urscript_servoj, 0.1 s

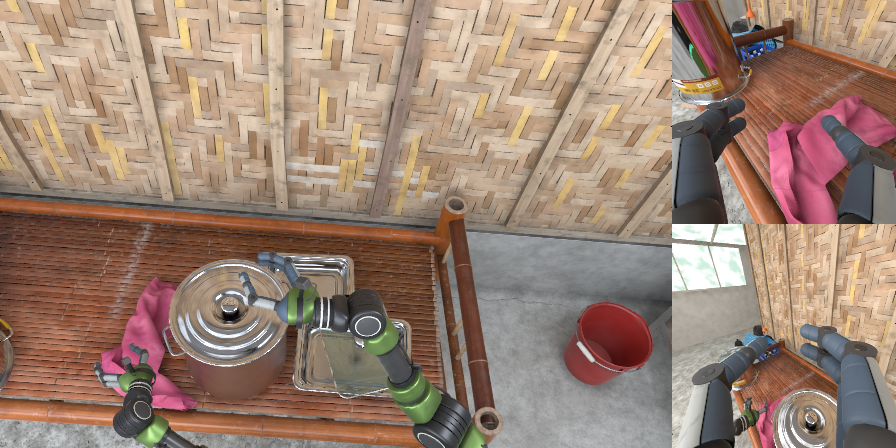R joints -59 109 36 41 -60 66, 450 495 773, 59 81 4, 81 -59 0, 35, tips 0 -27 146, 12 26 147, -12 26 146. L joints 69 49 77 57 -82 52, 482 900 207, 61 71 -37, 72 -68 -12, 84, tips 0 51 146, 12 -50 146, -12 -50 147. Torso joints 89. Camera -176 384 1783, 60 -3 -80, 4 -100 7
servoj([-1.0327, 1.8992, 0.6272, 0.7170, -1.0430, 1.1571]) # right
rq_move(184) # right
set_thumb([0.000, -0.027, 0.146]) # right
set_index([0.012, 0.026, 0.147]) # right
set_middle([-0.012, 0.026, 0.146]) # right
servoj([1.2111, 0.8466, 1.3449, 1.0026, -1.4307, 0.9017]) # left
rq_move(85) # left
set_thumb([0.000, 0.051, 0.146]) # left
set_index([0.012, -0.050, 0.146]) # left
set_middle([-0.012, -0.050, 0.147]) # left
set_torso([0.089])

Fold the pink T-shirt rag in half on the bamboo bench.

rq_move(185) # right
set_thumb([0.000, -0.026, 0.146]) # right
set_index([0.012, 0.027, 0.147]) # right
set_middle([-0.012, 0.026, 0.147]) # right
servoj([1.1954, 0.8793, 1.2706, 1.0123, -1.3204, 0.9705]) # left
rq_move(84) # left
set_thumb([0.000, 0.052, 0.146]) # left
